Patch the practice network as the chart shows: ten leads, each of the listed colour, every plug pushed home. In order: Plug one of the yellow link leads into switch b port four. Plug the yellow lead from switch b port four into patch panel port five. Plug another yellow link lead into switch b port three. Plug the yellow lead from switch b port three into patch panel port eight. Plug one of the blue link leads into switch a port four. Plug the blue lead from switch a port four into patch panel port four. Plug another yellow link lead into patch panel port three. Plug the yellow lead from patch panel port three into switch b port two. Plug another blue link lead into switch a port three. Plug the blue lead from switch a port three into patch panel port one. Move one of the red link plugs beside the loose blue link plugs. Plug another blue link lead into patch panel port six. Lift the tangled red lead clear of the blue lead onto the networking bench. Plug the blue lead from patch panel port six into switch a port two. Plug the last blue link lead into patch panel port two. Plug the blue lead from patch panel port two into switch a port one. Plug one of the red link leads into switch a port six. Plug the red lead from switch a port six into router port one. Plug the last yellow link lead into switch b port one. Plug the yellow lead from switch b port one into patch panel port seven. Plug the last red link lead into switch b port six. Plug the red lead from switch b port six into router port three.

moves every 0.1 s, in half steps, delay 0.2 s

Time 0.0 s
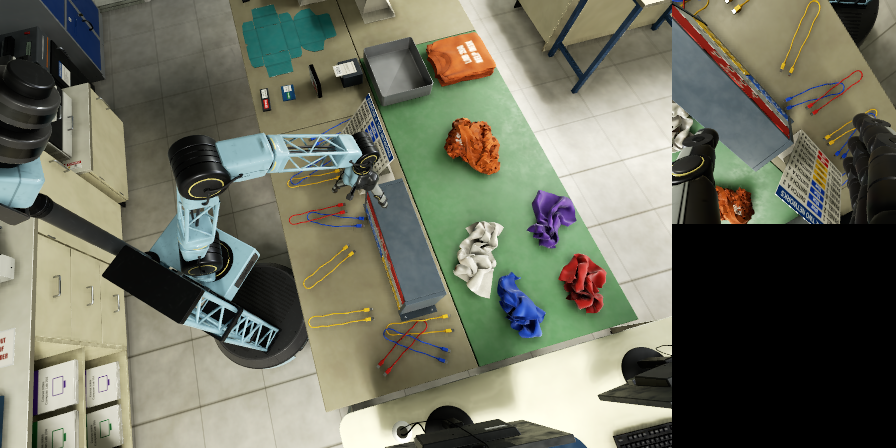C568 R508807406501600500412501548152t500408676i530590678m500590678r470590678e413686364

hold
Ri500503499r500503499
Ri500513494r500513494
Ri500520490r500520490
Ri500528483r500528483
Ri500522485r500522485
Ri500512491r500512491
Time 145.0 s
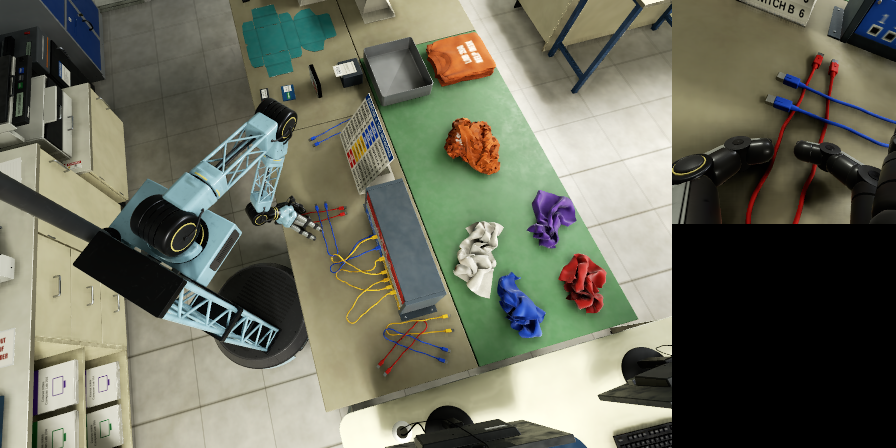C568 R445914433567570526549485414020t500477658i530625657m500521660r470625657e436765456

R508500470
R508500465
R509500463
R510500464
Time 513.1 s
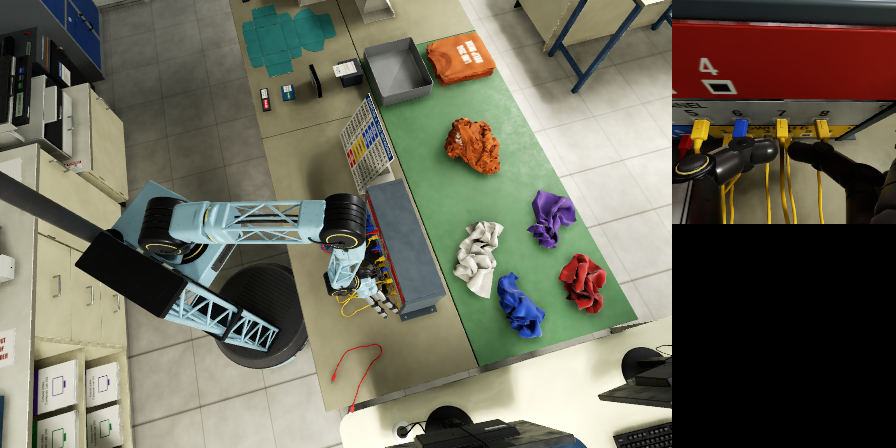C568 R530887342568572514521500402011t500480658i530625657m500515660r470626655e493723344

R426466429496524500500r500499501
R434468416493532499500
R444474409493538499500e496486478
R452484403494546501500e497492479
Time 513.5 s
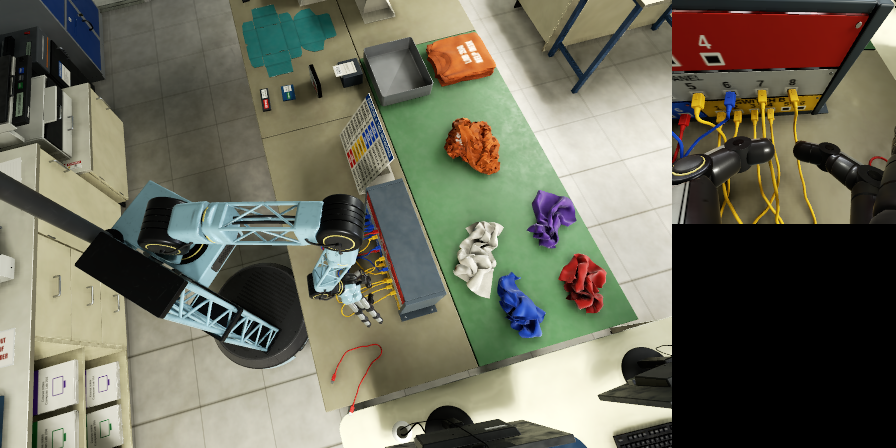C568 R514879328570572503507497400020t500477657i530625657m500520660r470625657e492718339

R463494398494554501500
R472504394494560501500
R478510393494564501500
R481514394495566503500
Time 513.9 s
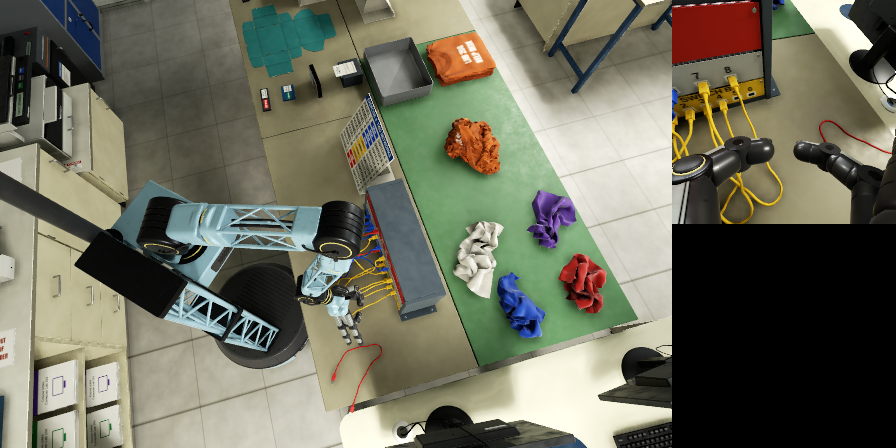C568 R505876308566571477474493404020t500477658i530625657m500521660r470625657e491717334

R481514394495566503500
R483514393495566503500
R482514391495568503500
R482514391495568504500
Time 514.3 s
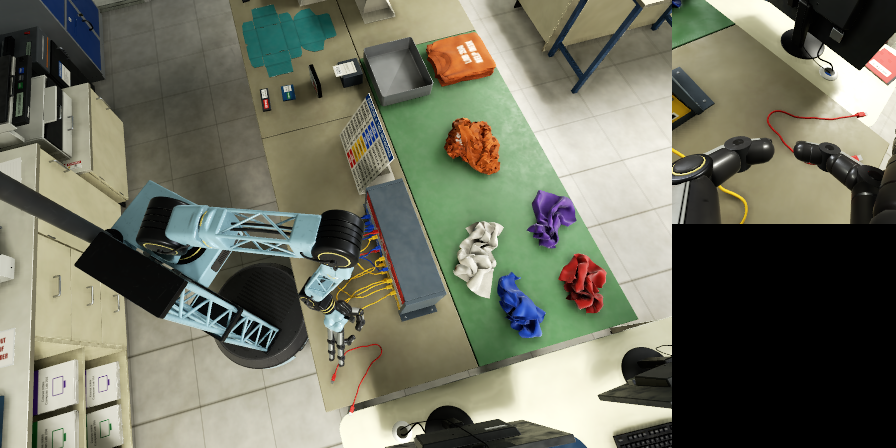C568 R501879288551571452439490421020t500477658i530625657m500521660r470625657e491717330

R483514393497566504500e507518519
R489518406497560504500e511528532
R496520422497552504500
R502524428499548503500e502534481
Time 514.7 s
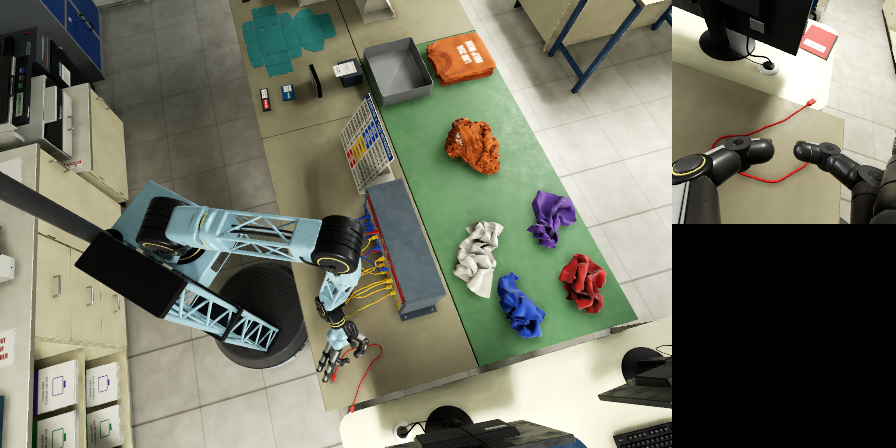C568 R496882263520570432409488461020t500477658i530625657m500521660r470625657e491721330

R503532428499546503500e490534427
R504540425501546502500e483542402
R506550424501546502500e478560398
R511558424500548500500e472578394
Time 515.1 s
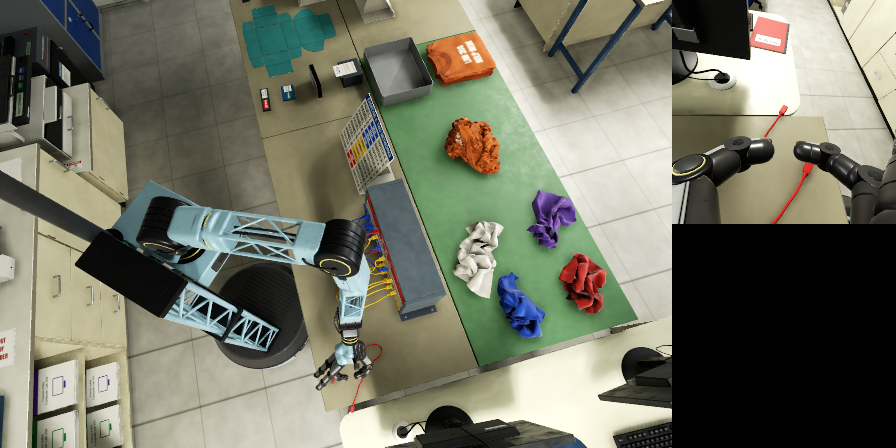C568 R496887249498570428401486490020t500477658i530625657m500521660r470625657e491726325

R508562432500546500500
R505558449500534500500
R503542474502520499500
R503520492500508500500
